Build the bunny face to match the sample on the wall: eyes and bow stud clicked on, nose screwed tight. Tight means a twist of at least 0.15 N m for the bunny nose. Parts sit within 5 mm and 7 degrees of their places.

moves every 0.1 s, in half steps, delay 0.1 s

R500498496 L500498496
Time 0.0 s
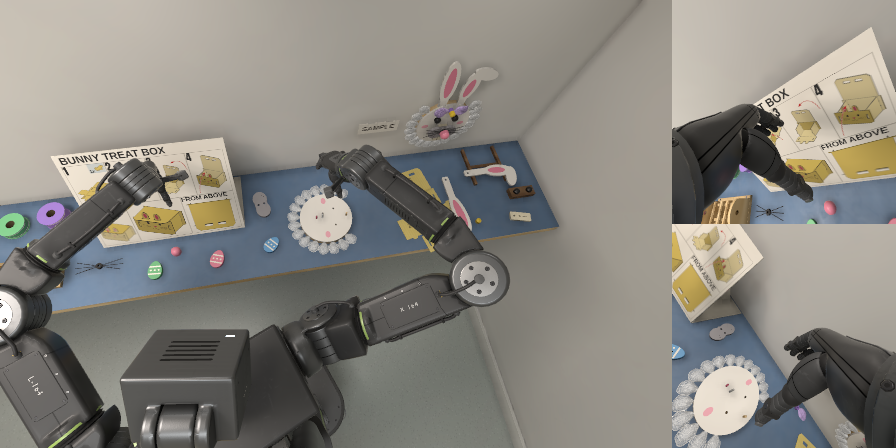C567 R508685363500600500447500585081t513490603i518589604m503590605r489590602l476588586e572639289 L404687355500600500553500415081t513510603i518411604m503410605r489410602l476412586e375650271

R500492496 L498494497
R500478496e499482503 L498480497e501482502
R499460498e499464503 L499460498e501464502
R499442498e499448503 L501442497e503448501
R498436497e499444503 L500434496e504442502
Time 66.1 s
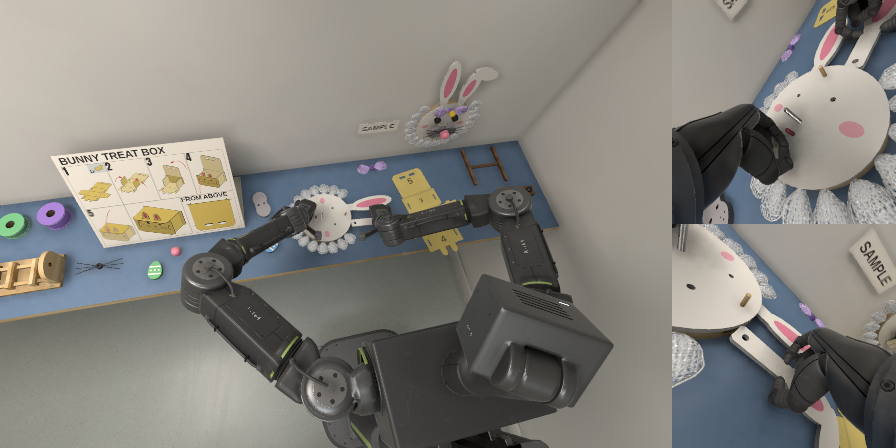C567 R548753366503600505487495599010t515523590i517554592m505537553r492536547l482535543e618678343 L494749365501600502468502405000t513465589i516458590m506462553r492464547l481465543e447668291

hold
hold
R497500499
R493500500500498500500
R490500499500496500500
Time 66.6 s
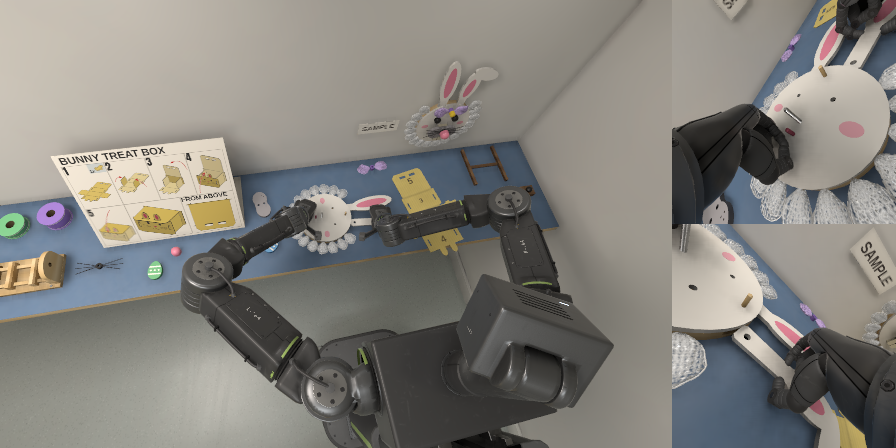C567 R547753366503600505487495599010t515523591i515553592m505537553r492536547l482535543e618678343 L494749365501600502468502405000t513465589i516458590m506462553r492464547l481465543e447668291

R487500498
R486500500500496500500
R486500500500496500500
R486500500
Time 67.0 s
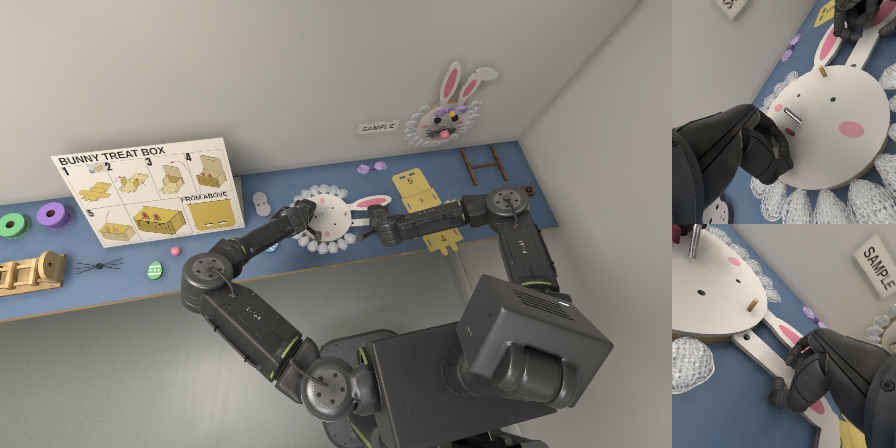C567 R545753366503600505485495599010t515523591i515553591m505537553r492536547l482535543e617678343 L494749365501600502468502405000t513465589i516458590m506462553r492464547l481465543e447668291

R485500498
R485500498
R485500498
R485500498
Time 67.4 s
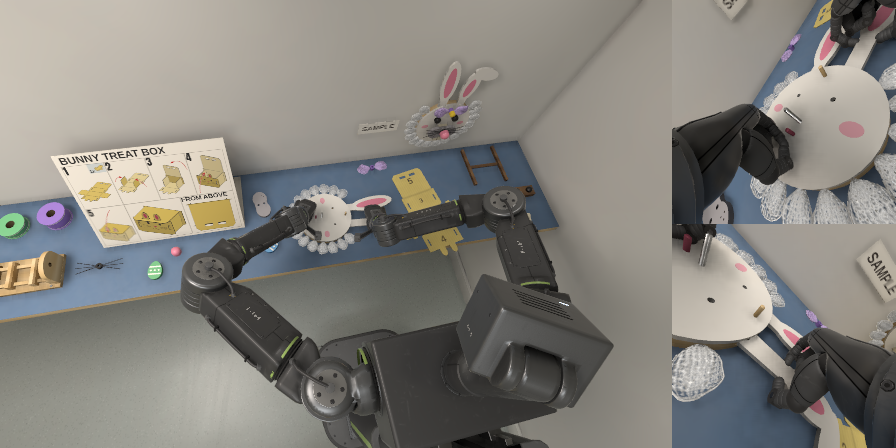C567 R543753366503600505484495599010t515523591i515553591m505537553r492536547l482535543e615678343 L494749365501600502468502405000t513465589i516458590m506462553r492464547l481465543e447668291

R485498498
R486498500
R486498500
R486500500
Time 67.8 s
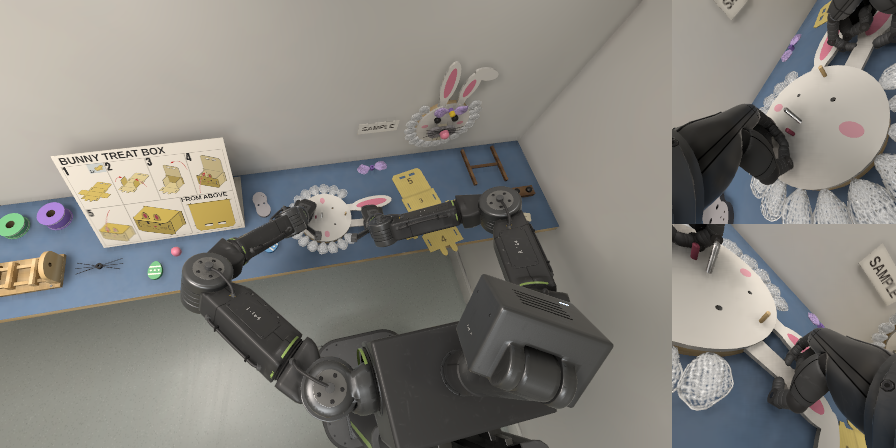C567 R540753365503600505484495599010t515523591i515553591m505537553r492536547l482535543e612679343 L494749365501600502468502405000t513465589i516458590m506462553r492464547l481465543e447668291

R485500498
R486500497
R486500497
R486500497
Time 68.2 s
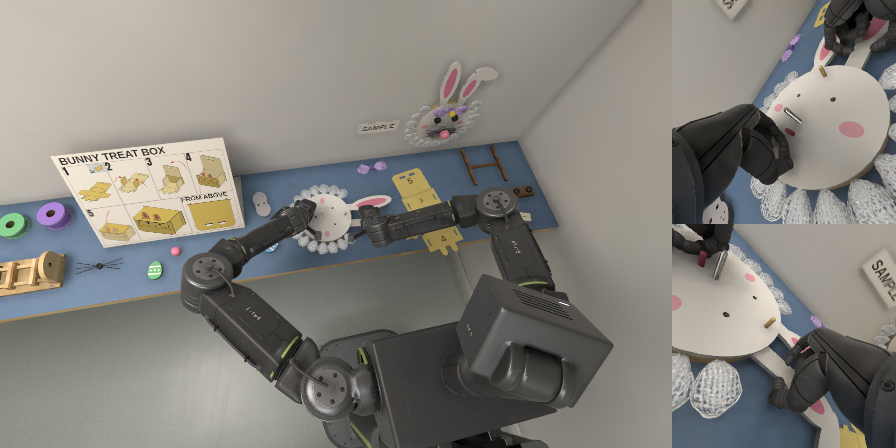C567 R538753365503600505484495599010t515523591i515553591m505537553r492536547l482535543e611679343 L494749365501600502468502405000t513465589i516458590m506462553r492464547l481465543e447668291

R485500498e479496501
R485500498e479494501
R485500498e478488502
R485500498e478488502
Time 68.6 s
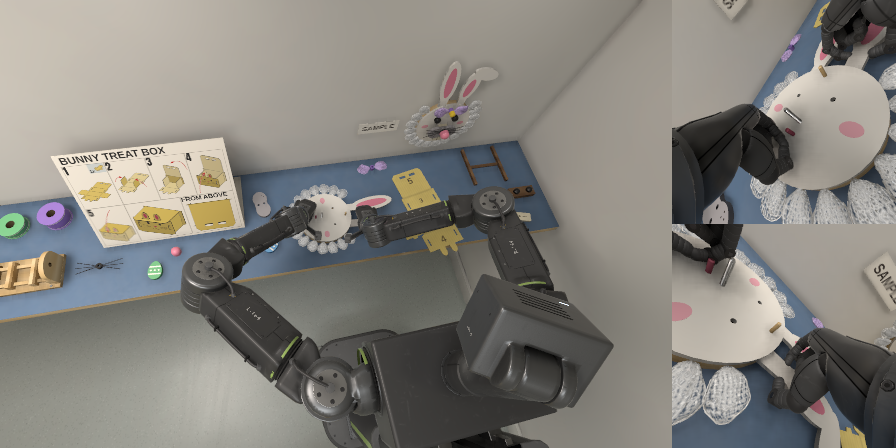C567 R536753365503600505484495599010t515523591i515553591m505537553r492536547l482535543e608679343 L494749365501600502468502405000t513465589i516458590m506462553r492464547l481465543e447668291

R485500498e475488501
R485500498e475488501
R485500498
R485500498
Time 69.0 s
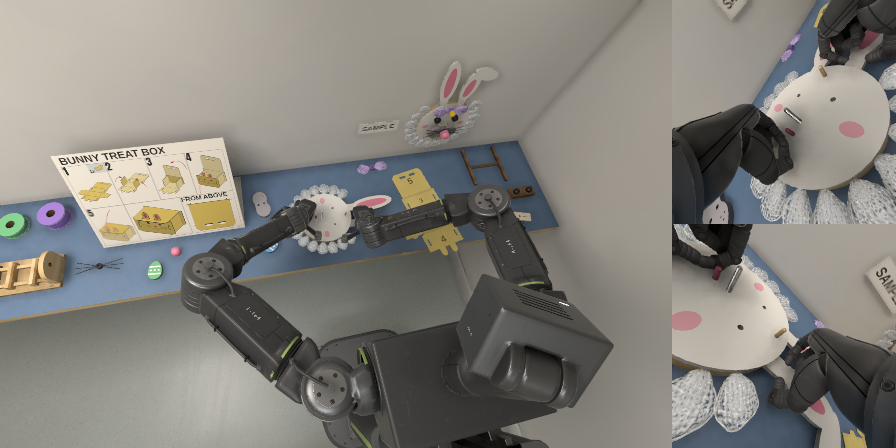C567 R533753364503600505484495599010t515523591i515553591m505537553r492536547l482535543e604677343 L494749365501600502468502405000t513465589i516458590m506462553r492464547l481465543e447668291

R485500498
R487500498
R486500497
R489500497
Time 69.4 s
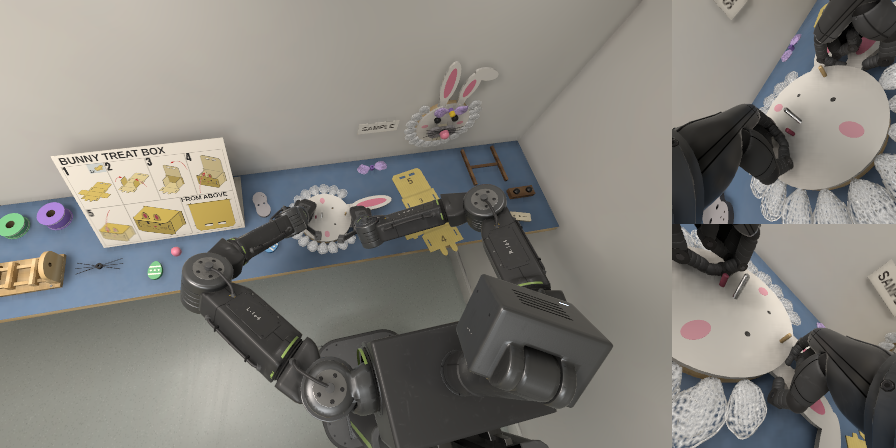C567 R531753364503600505484495599010t515523591i515553591m505537553r492536547l482535543e603677343 L494749365501600502468502405000t513465589i516458590m506462553r492464547l481465543e447668291

hold
R502500499 L500500500500500500500
Rt501512495i502487494
hold
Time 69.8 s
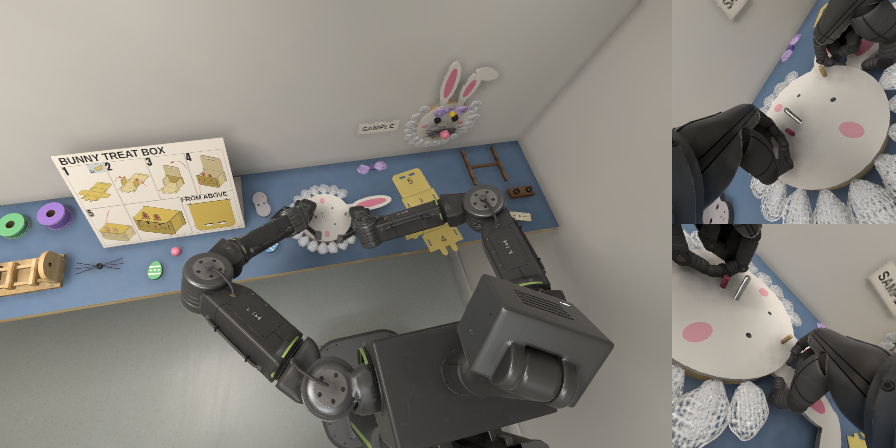C567 R531753364503600505484495599010t515523591i515553591m505537553r492536547l482535543e602677342 L494749365501600502468502405000t513465590i516458591m506462553r492464547l481465543e447668290

Lt506477483i505520482
R502500499
Li505519482
Lt505479485i504518484
Lt504484488i503514488m500500498r500499498l500500499
L502502499t503488492i503511492l500499498
Rt501509496i502490495 Lt504486490i503513490
Rt500503499i500496499 Lt506478482i505519482r499500500l501500500
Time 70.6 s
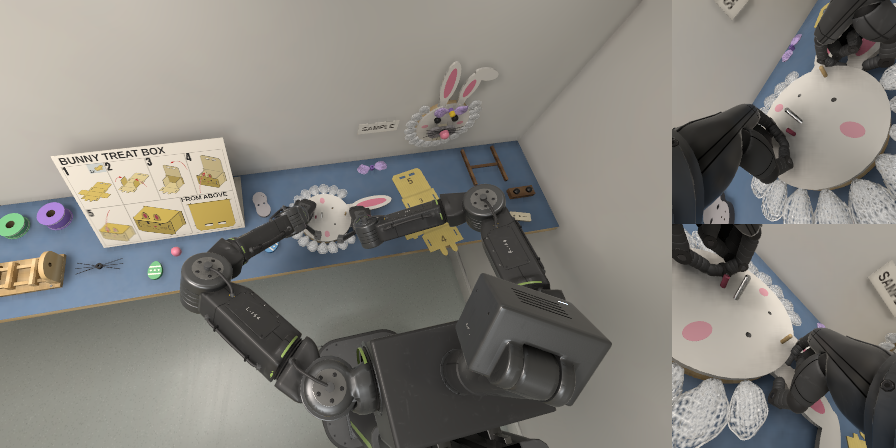C567 R531753364503600505484495599010t515523591i515554592m505537553r492536547l482535543e602677343 L494749365501600502468502405000t513465590i516458591m506462551r492463546l481464541e447668290

Rt500499500i500501500 Lm500500501
Rt500498500
Rt500498500i500501500 Lt506477482i505520481r500500501l500501501
Rt500497500i500502500
Rt499494501i499507499m500500501r500499501l500500501 Lt506478483i505520482
Rt499495500i499507499m500499505 Lt506479484i505518483m500500501
Rt499498500i499507499m500499506r500498505l500498504 Lt505483488i504515488m500499499r500499498l500499499
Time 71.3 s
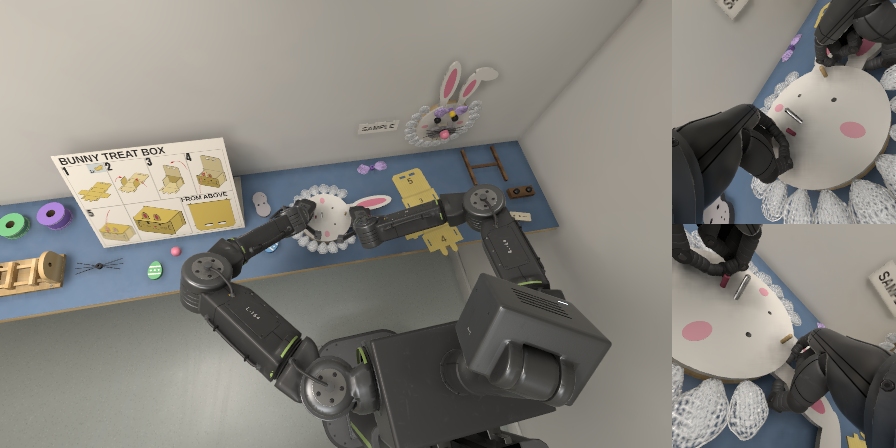C567 R531753364503600505484495599016t514519591i514557592m505537553r492536547l482535543e602677343 L494749365501600502468502405000t513465590i516458591m506462552r491463547l481465542e447668290

R502490499t500501499m500499506r500499504l500499503 Lt504487491i503511491m500499498
R502482499m500500505l501498505 Lt503491494i502507494l500499498
R502468499r500500502 Lt502496497i501503497m500499498r500499498
R502456499i500498500l501499503 Lt502495497i501504497m500501500r499500500l501500500
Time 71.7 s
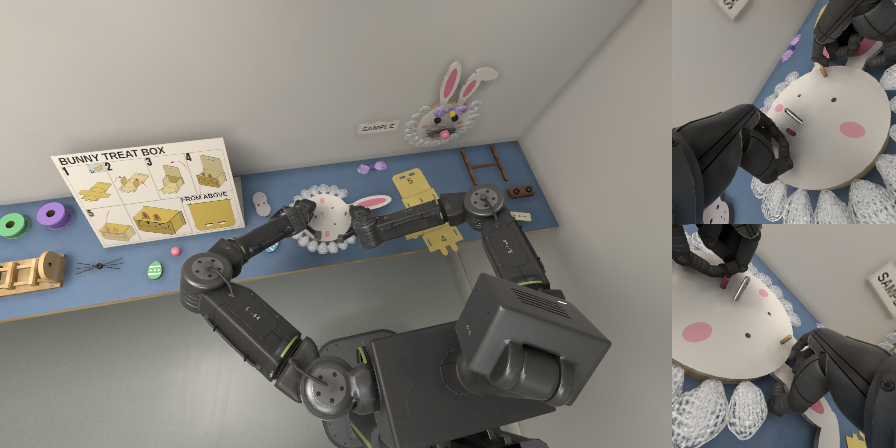C567 R531751364503600505484495599021t514517590i513564591m505536561r492534551l482533547e603676343 L494749365501600502468502405000t513465590i516458591m506461550r491463545l481464541e447668290

R502440499i500497500r500500502 Lt504486491i503512491m500501503r500501502l501501502
R502430499l500500501e504446507 Lt506479484i505519484l501501503
R502420499r500500502e497426507 Lt506478483i505519483
R501420497e493414504 Ll500500501e501502502
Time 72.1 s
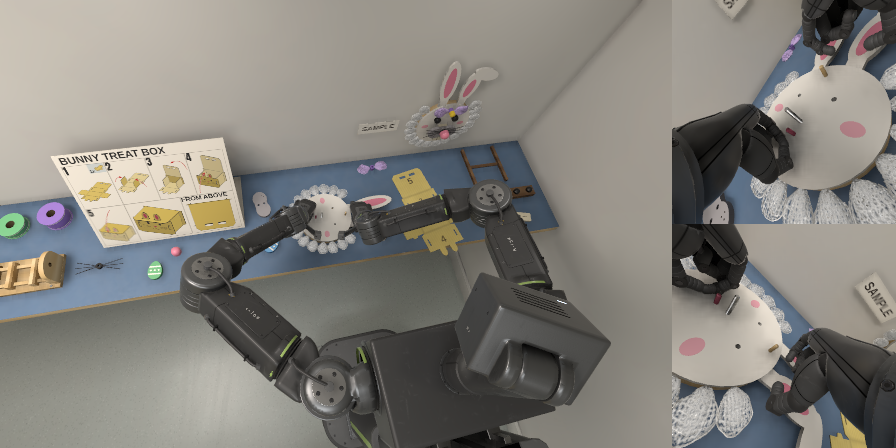C567 R531742364503600505484495599019t514517590i514562591m505536562r492534554l482532549e604669344 L494749365501600502468502405000t513465590i516458591m506462553r491464547l482465543e447668290

R501438497e494432501 Li505520482
Rr500500501 Lt506477483
hold
hold
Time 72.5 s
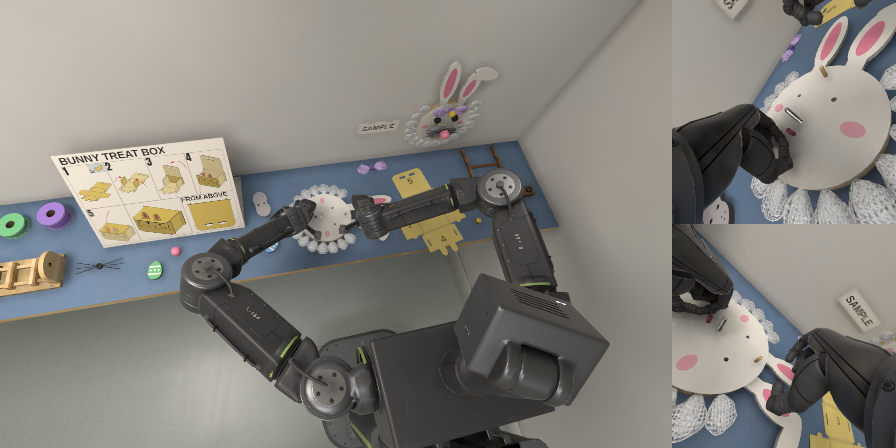C567 R531734364503600505484495599019t514517590i514561591m505536562r492534555l482533550e604661344 L494749365501600502468502405000t513465590i516458591m506462553r492464547l481465543e447668290

Lt506479483i505520482
Lt505484488i504515487m500500498r500499498l500499498
Lt504488491i503512491
Lt503491494i502508494
Lt502496497i501503497m500499498r500499498l500499499
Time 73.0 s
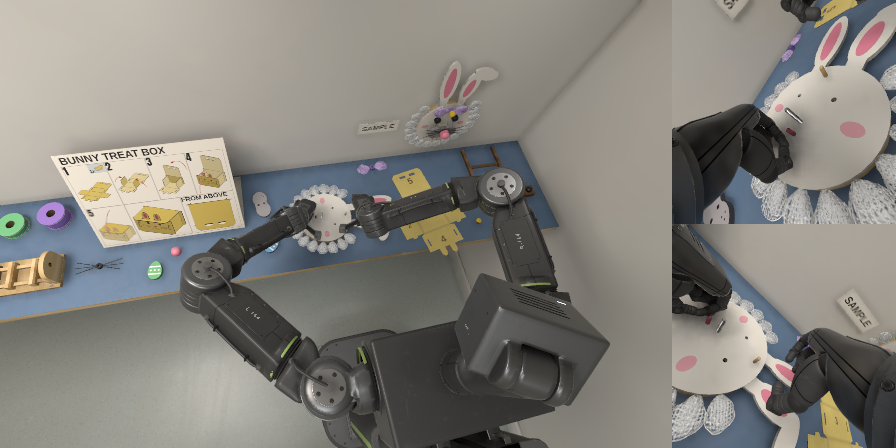C567 R531733364503600505484495599019t514517590i514561591m505536562r492534555l482533550e603660344 L494749365501600502468502405000t513465590i516458591m506462551r492463546l481464541e447668290

Rt500498504i499503505 Lt502500499i501500499m500500499r500500499l501500500
Rt500491511i498511512 Lm500501502r500501502l501501502
Rt502481514i499521513 Lt501500499m500501504r500501504l501502503
Rt501477509i500523507 Lm500501505r500501504l501502504
Rt499481503 Lr500501503
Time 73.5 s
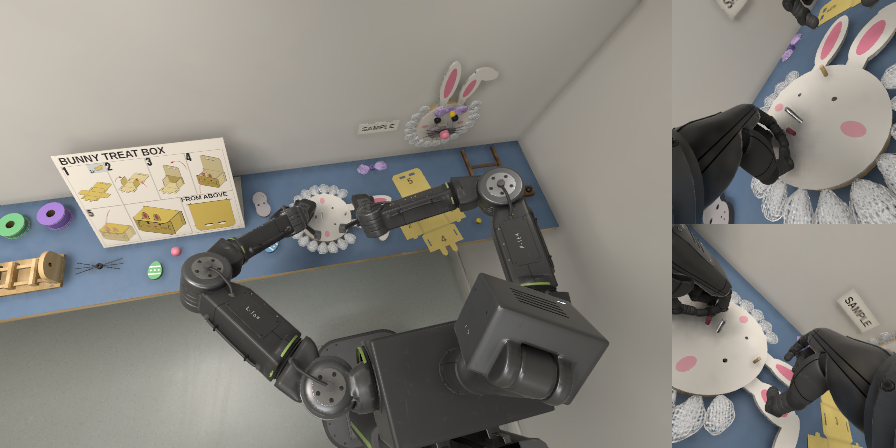C567 R531733364503600505484495599040t515505603i512578604m505536562r492534555l482533550e603660344 L494749365501600502468502405000t514466589i517457590m506462553r492464548l482465543e447668290

Ri501507499 Lm500501503
Rt498495499 Lr500501501l500500501
hold
R504494500t499506501i500497501 L502494496t502495498i501504498r500500501
R514472500t500511501i500492502e506464499 L496470490500498500500t503486492i502512492
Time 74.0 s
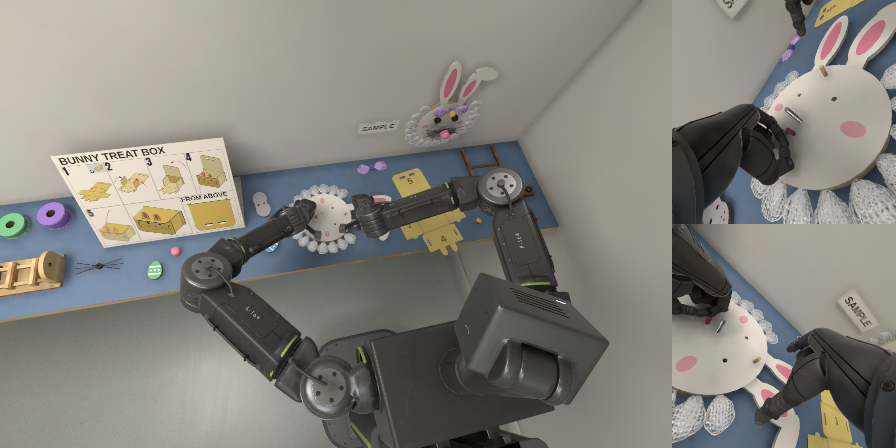C567 R531733364503600505484495599060t513490603i513589604m505536562r492534555l482533550e603660344 L494749365501600502468502405000t514466589i517457590m506464557r492465550l482466546e447668290

R531450504t500512501i500489502e516430495 L488442481500494500500t505478484i504518484m500499499r500500499l500500499
R567450513t500512500i500488501e550416493 L467424455500486500500i503519483m500500498r500500498l500499498
R603468518500498500500t500511500i500489500e586436491 L447424427500478500500t506479484i505519483m500500498
R631488525498498501500t500512500i500491500e620472489 L429430405498470501500m500500498r500499498l500499498
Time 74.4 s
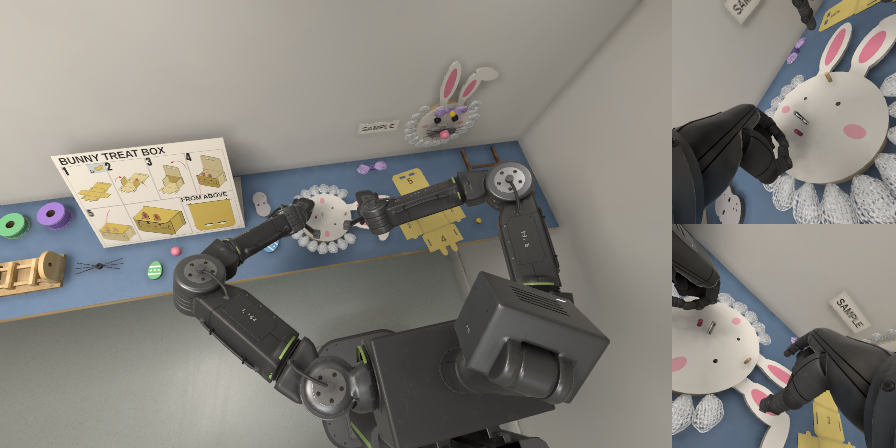C567 R536727366503600505484495599040t513504605i513576606m505536562r492534555l482533550e610649343 L491741362501600502472502404000t513464589i516458591m506463556r492465549l482465544e442663283

R645498528t500506500i500490500 L423436395498466501500m500499498
R650504529498498501500t500504500i500490500 L421438391498466501500t506478483i505520482
R650506529497498499500t500502500i500497500 L418440391498464501500t505482487i504516486m500500498r499499498l500499498
R650508529497498499500t500502500i500496500e645522452 L417440389497464499500t504487491i503513490m500500498
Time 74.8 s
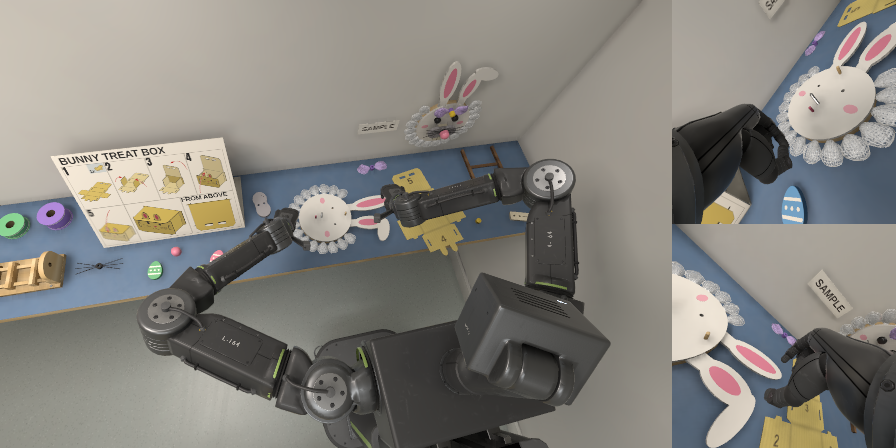C567 R555727370502600505483495598026t513512605i513566606m505536562r492534555l482533550e626648342 L481732348500600502486502401000t512464589i516458591m506462554r492464548l482465543e435661268

R650506529497498499500t500503500e638528442 L416440387496464500500t503492495i502508494m500500498
R650506529498498501500i500494499e638534431 L417440389496466500500t502497497i501503497m500499498r500499498l500499499
R650506529t501510498i501489497m500500498r500500498l500501499e632538420 L419442393496466500500t502501499i501500499r500499499l500501500
R652508528498498501500t500501500i500500499m500500501r500499500l500500501e615534417 L428448403496470500500m500500502r500500501l501501502
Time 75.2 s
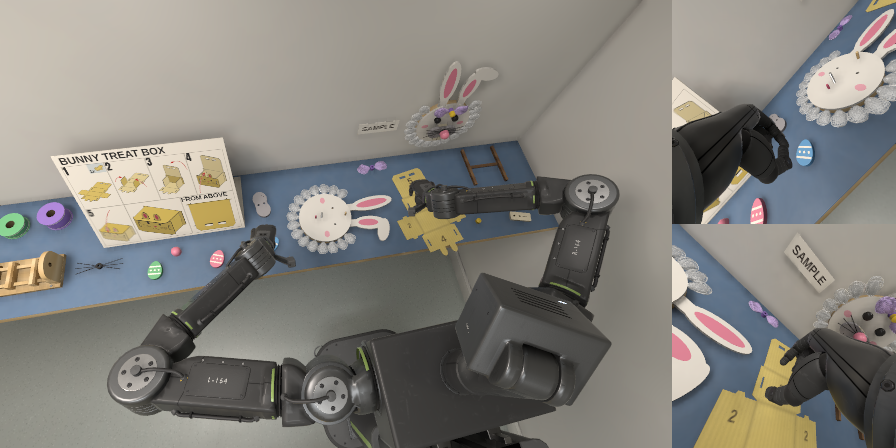C567 R581728376502600503481497598020t513515605i513560605m505536562r492534555l482533550e654653331 L467722329500600502508502400000t512464589i516458591m506462551r491463545l481464541e432663237

R653508530m500500501r500500501l500500501e603530412 L439458418497474499500i501500500m500501504r500501503l501502503
R651506531r500500501e588530415 L458472444498482501500m500501505r500502504l501501503
R648506530500498500500i499503501e575528416 L477484467l501501503e511516460
R649506532500498500500e564518420 Lm500500502r500501502
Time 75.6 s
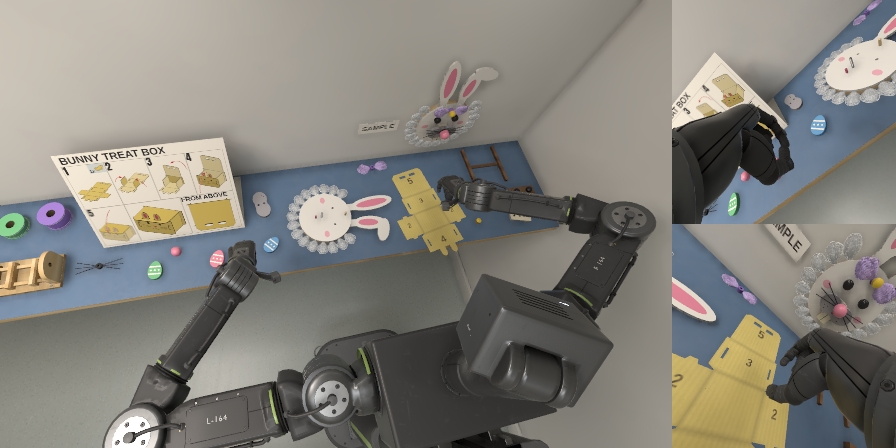C567 R604729381501600503480498598020t513517605i513561605m505536563r492534555l482533550e669658318 L458716317500600501521501402000t514466589i518457591m506463555r491465549l482466544e435666223

R651506531500498500500
R651504531498498501500 Lm500500501r500500501
R650504529
R648506530
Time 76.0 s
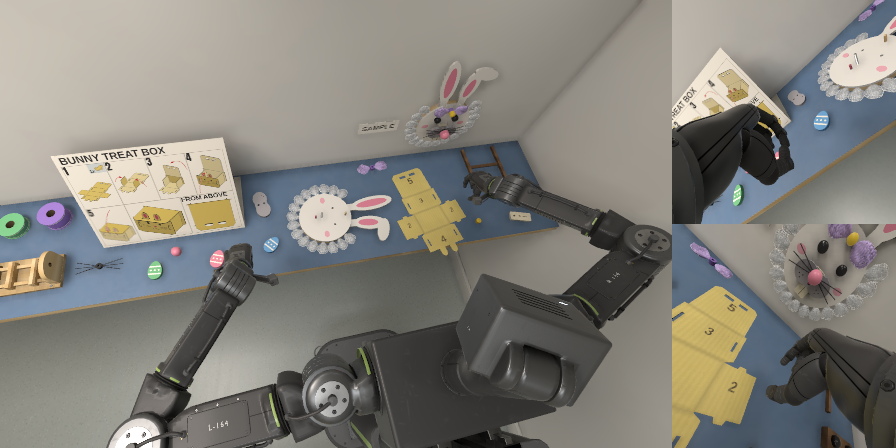C567 R627730387501600502479499598021t513516605i512563606m505536563r492534555l482533550e677660307 L457715316500600500522500402000t514466589i518457591m506463556r492465550l482466546e435667222

R648506530500498500500 Li499501499
R648506530 Lt501498500
R650504529500498500500
R648504530500498500500 Li500502500
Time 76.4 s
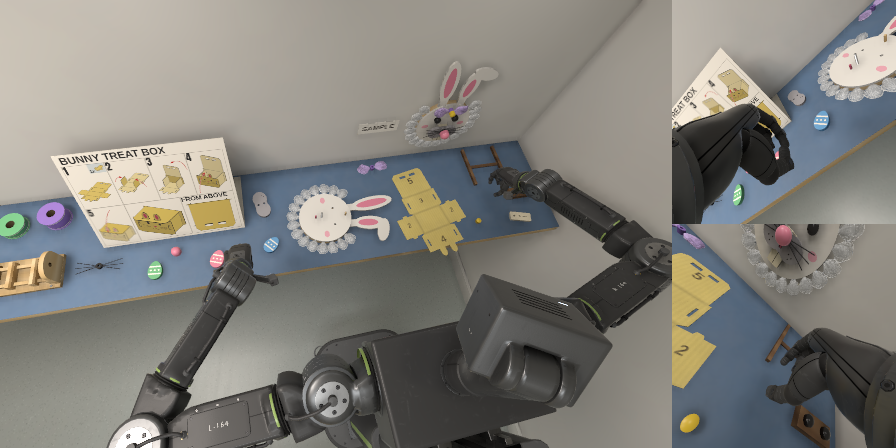C567 R647731392500600501478499598021t513516605i512563606m505536563r492534555l482533550e679662304 L457715316500600500522500402000t514466589i517457591m506463557r492465551l482466546e435667222

R643504529
R624512524
R597518520502498499500
R561518511 L499500498
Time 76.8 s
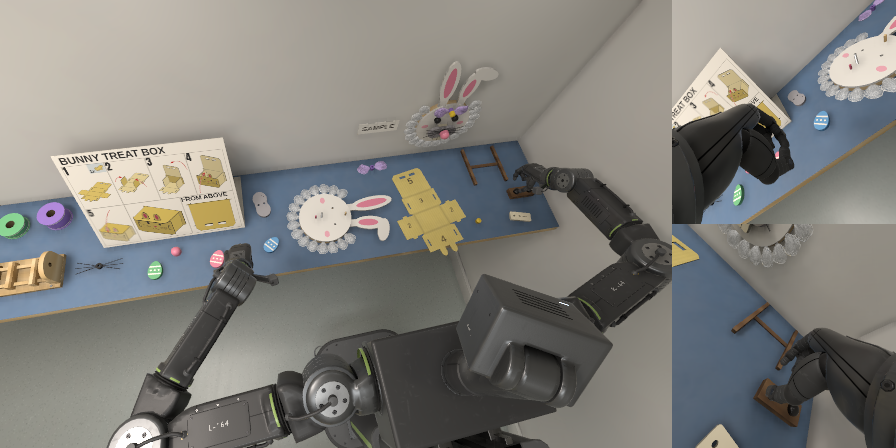C567 R671733397499600500477500597021t513516605i512563606m505536563r492534555l482533550e678664306 L458715316500600500522500402000t514466590i517457591m506463557r492465551l482466546e435667222

R532510506
hold
hold
hold
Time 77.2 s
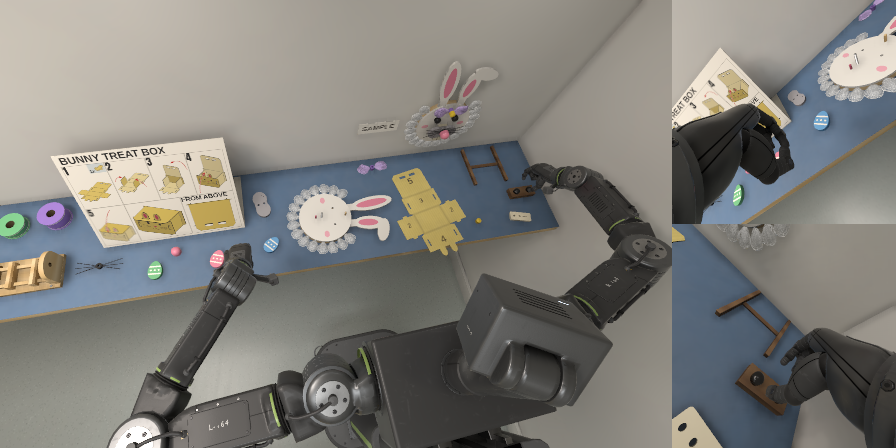C567 R677735399499600500476500597021t513516605i512563606m505536563r492534555l482533550e677665307 L457715316500600500522500402000t514466590i517457591m506463557r492465551l482466546e435667222

hold
Li500501499
hold
R498498497
L497500499
hold
R500498496
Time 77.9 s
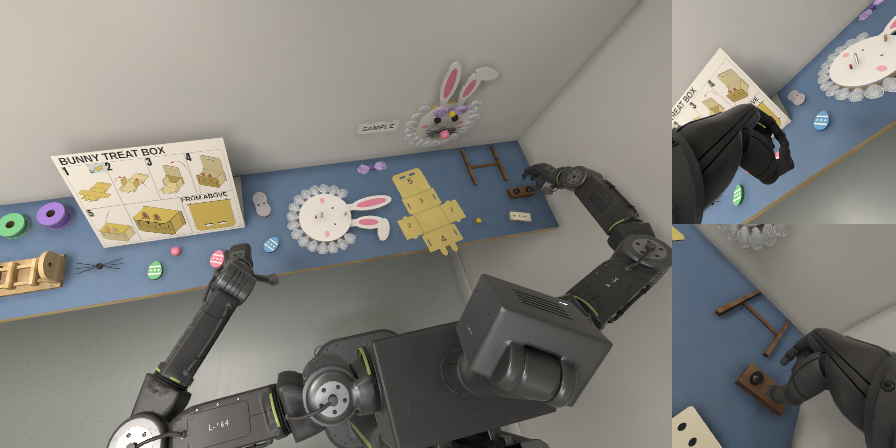C567 R677735399500600501476499597021t513516605i512563606m505536563r492534555l482533550e677665307 L457715316500600500522500402000t514466590i517457591m506463557r492465551l482466546e435667222

hold
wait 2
R493510497
R488522496499500498500
R483534496
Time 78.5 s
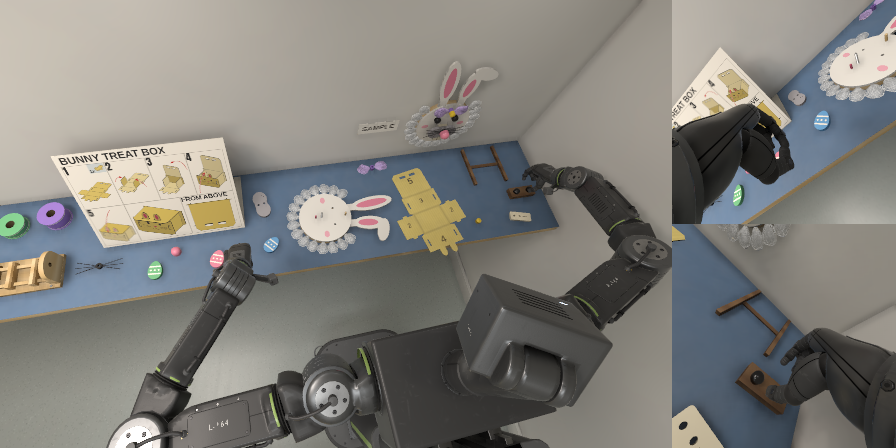C567 R677735398500600501476499597021t513516605i512563606m505536563r492534555l482533550e677665307 L457715316500600500522500402000t514466590i517457591m506463557r492465551l482466546e435667222

R486538497
R489536497
R493534497
R496528498 L500498496
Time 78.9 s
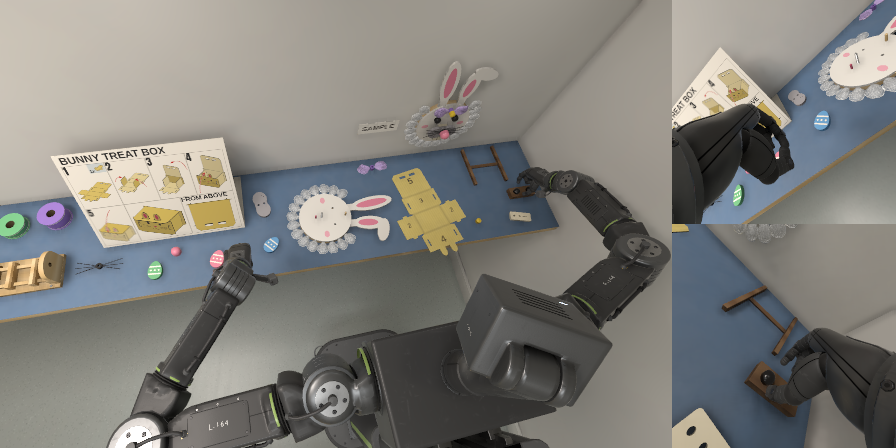C567 R674741398501600500476500597021t513516605i512563606m505536563r492534555l482533550e676667309 L457715316500600500522500402000t514466590i517457591m506463557r492465551l482466546e435667222

R498524497
hold
hold
hold
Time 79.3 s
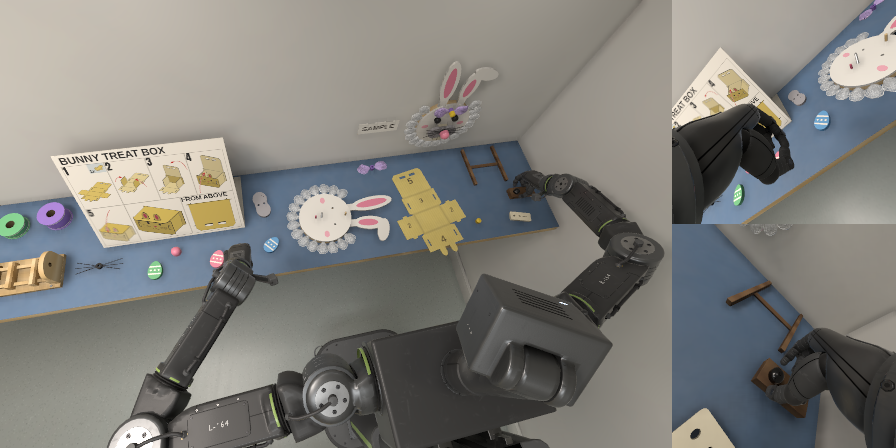C567 R674745398500600500476500597021t513516605i512563606m505536563r492534555l482533550e675668310 L457715316500600500522500402000t514466590i517457591m506463557r492465551l482466546e435667222

R499500498
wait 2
Rt500504500i500496500
Rt500506500i500494500
Rt500506500i500494500
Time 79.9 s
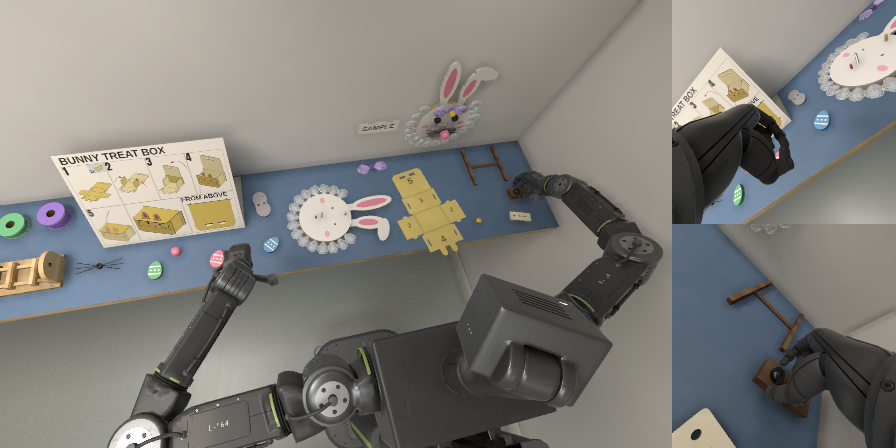C567 R674745398501600500476500597017t513519605i512560606m505536563r492534555l482533550e675668310 L457715316500600500522500402000t514466590i517457591m506463557r492465551l482466546e435667222

Rt499506500i500494500
Rt500505500i501494500
Rt500504500i500498500
Rt500502499i500495499
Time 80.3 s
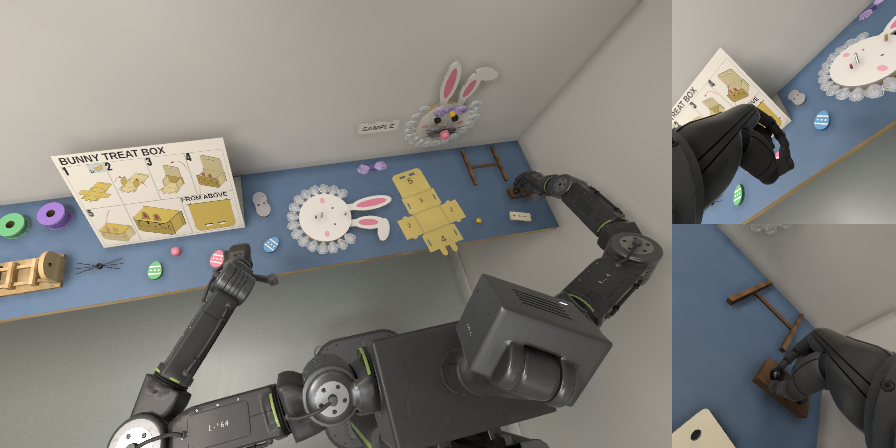C567 R674745398501600500476500597010t513524605i513556606m505536563r492534555l482533550e675668310 L457715316500600500522500402000t514466590i517457591m506463557r492465551l482466546e435667222

Rt501508498i502489497m500500498r500500499l500500498
Rt501509497i502488496m500500497r500500497l501500498
Rt501510497i502487496
Rt501511497i502485496m500500497l501500498
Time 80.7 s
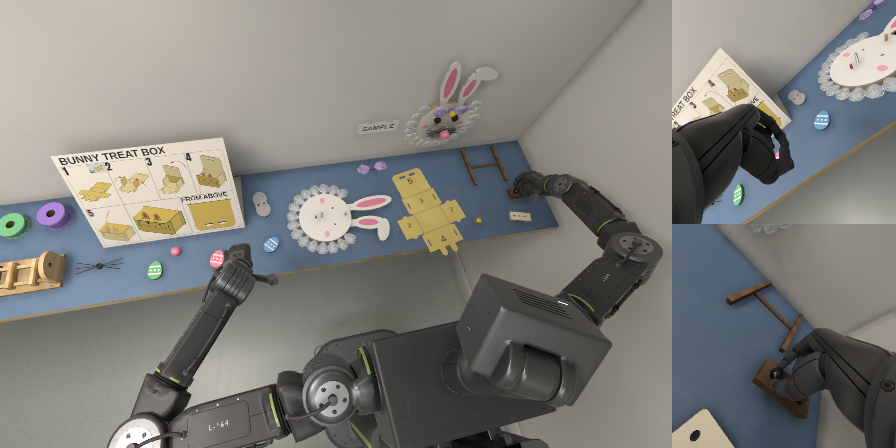C567 R674745398501600500476500597008t513526604i513556606m505537561r492534554l482533549e675668310 L457715316500600500522500402000t514466590i517457591m506463557r492465551l482466546e435667222

Rt501512496i502484495m500500497r500500498
Rt501513496i503484495r500500498l500500498
Rt501514496i503484495m500500497r500500498l500500498
Rr500500498
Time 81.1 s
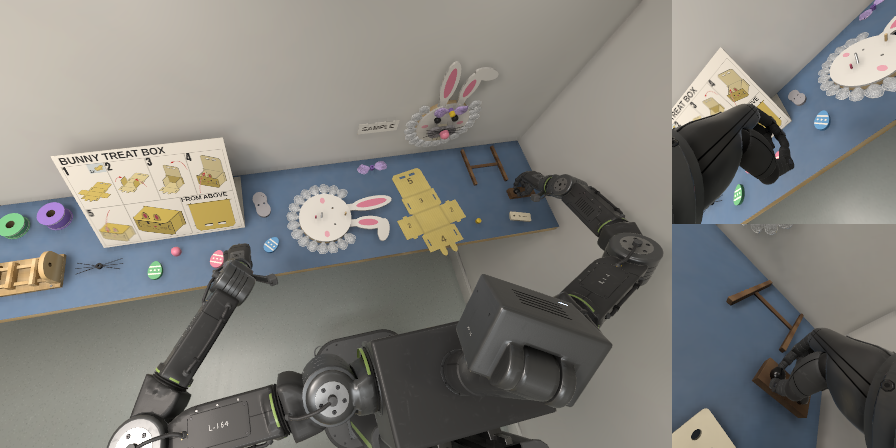C567 R674745398501600500476500597007t513526604i513554605m505537557r492534551l483533547e675668310 L457715316500600500522500402000t514466590i517457591m506463557r492465551l482466546e435667222

R499498498m500500497r500500498l500501498
R499492498r500500498
R499484498
R501474497t502515495m500501498r499501498l500501498
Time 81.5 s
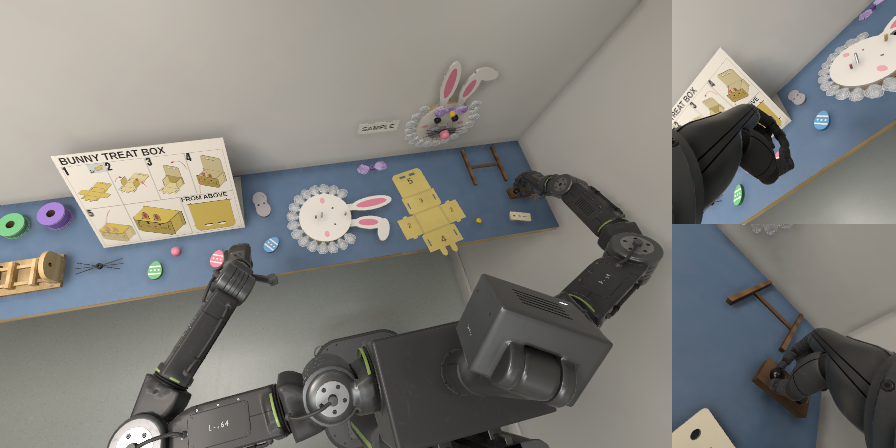C567 R674745398501600500476500597007t513526604i514553606m506537554r492534549l482534545e675668310 L457715316500600500522500402000t514466590i517457591m506463557r492465551l482466546e435667222

R501466497t502513496i501487496
R501458497t501508498i500492498
R499456498t501507498i500493498r500501500
R499464498m500500501l500500501
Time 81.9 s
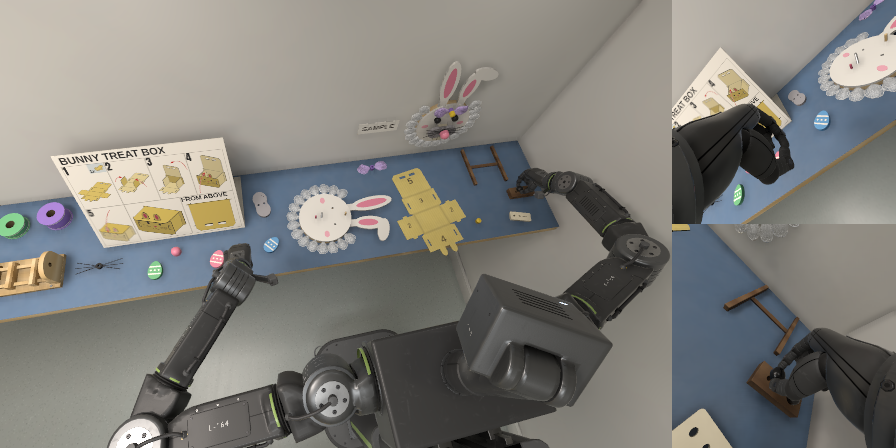C567 R674740398501600500476500597008t513525604i513554606m506538553r491535547l482534543e676667308 L457715316500600500522500402000t514466590i517457591m506463557r492465551l482466546e435667222

Rt501507498r500501501
Rm500500502
hold
hold
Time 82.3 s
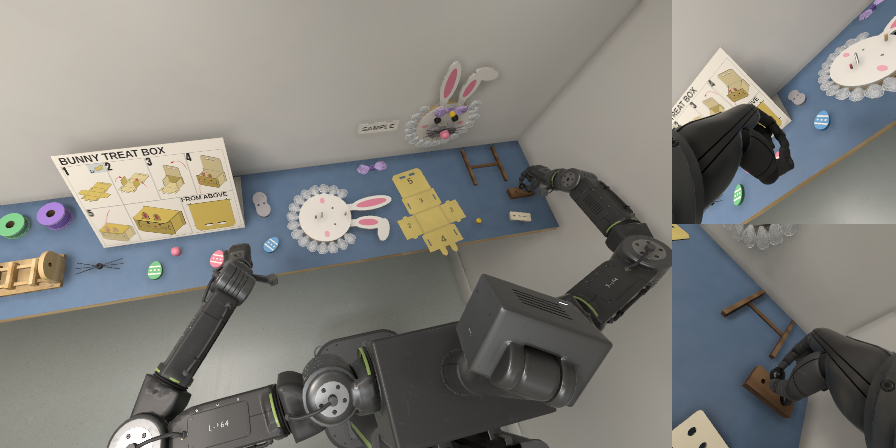C567 R674737398501600500476500597008t513525604i513554606m506537554r491536548l482535544e677665307 L457715316500600500522500402000t514466590i517457591m506463557r492465551l482466546e435667222

R469498491e503490498
R434498485e506484491
R396498477498502501500e505486490
R373498470t500509498i501491498 L499500498
R361496469t501510497i502490497m500500499r500500499
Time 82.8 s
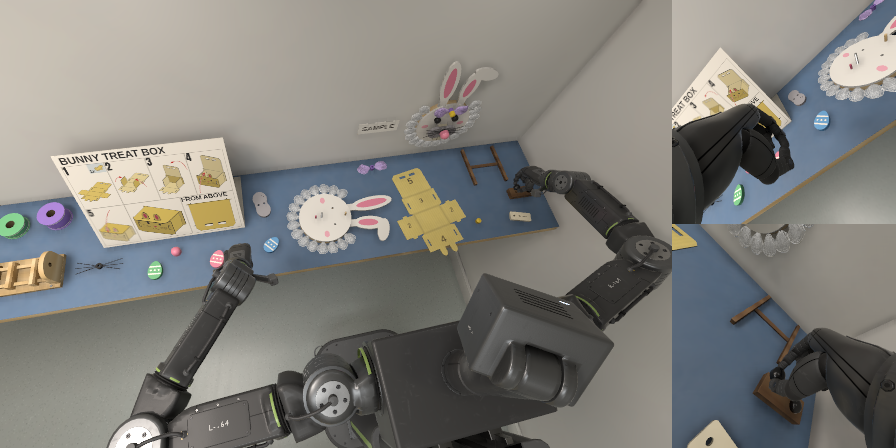C567 R667737396501600500477501597008t513525604i513554606m506538555r491536548l482535544e678664306 L457715316500600500522500402000t514466590i517457591m506463557r492465551l482466546e435667222

R357496467501502502500t501512496i502488496l500500499
R355498468t501513496i502486496r500501499
R355498468501502502500t501514495i502486495m500500499
R355498468t501515495i502485495
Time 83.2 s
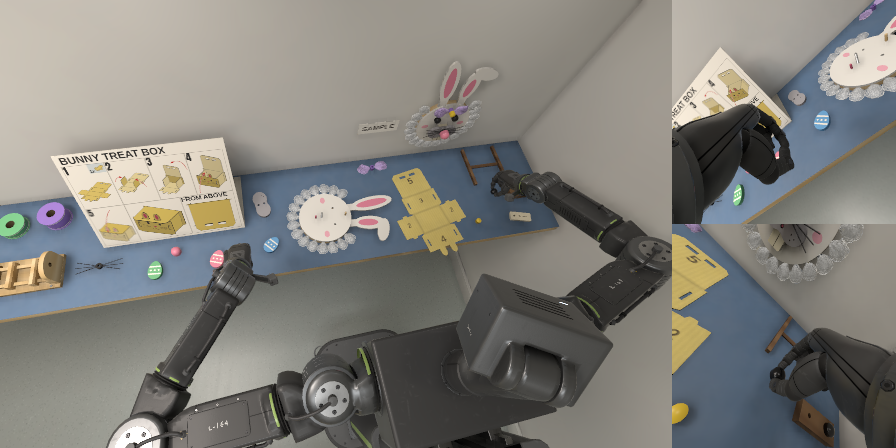C567 R645737391501600499478501597008t513525604i513553606m506538554r492536548l481535543e678663306 L457715316500600500522500402000t514466590i517457591m506463557r492465551l482466546e435667222

R353498469501502502500l500501500
R353498469r500500499e464498555
R354498466501504502500
R355498468
